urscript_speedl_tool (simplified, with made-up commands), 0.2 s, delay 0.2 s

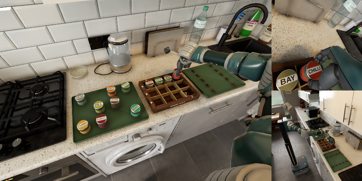R 266 507 604, -1 100 0, 41 0 91, 44, tips 16 14 124, 24 74 126, 5 72 125, -10 43 56, -22 42 51. Base. Head -20 49. Camera 1507, 0 75 66, 100 0 0

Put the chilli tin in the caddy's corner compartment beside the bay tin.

speedl(in_tool([-0.004, 0.000, 0.043, 0.00, 0.00, 0.00]), a=5)
rq_move(176)
set_thumb([-0.002, -0.011, 0.002])
set_index([0.000, 0.000, 0.000])
set_middle([0.003, 0.006, 0.004])
set_ring([0.000, 0.000, 0.000])
set_little([0.000, 0.000, 0.000])
set_base([0.000, 0.000, 0.00])
set_head([0.00, 0.00])
